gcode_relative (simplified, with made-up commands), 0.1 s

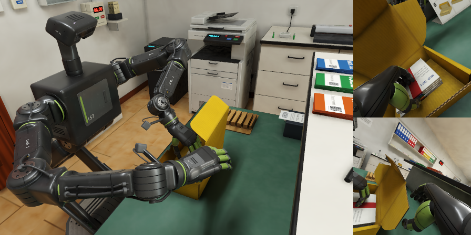R 633 -153 983, 12 55 -83, 50 69 53, 60, tips 15 9 124, 21 84 126, 4 84 125, -13 85 122, -27 87 109. L 489 -1 852, 8 -2 -100, -99 12 -9, 44, tips 15 -17 124, 21 -77 125, 4 -76 125, -13 -76 122, -28 -78 109. Base. Camera 798 -637 1460, -40 75 -52, 89 44 -5

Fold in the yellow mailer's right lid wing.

T1 G91 G1 X-0.1 Y3.9 Z-0.5 A0.0 B0.0 C0.0 S60.3
T2 G91 G1 X0.0 Y0.0 Z0.0 A0.0 B0.0 C0.0 S45.1
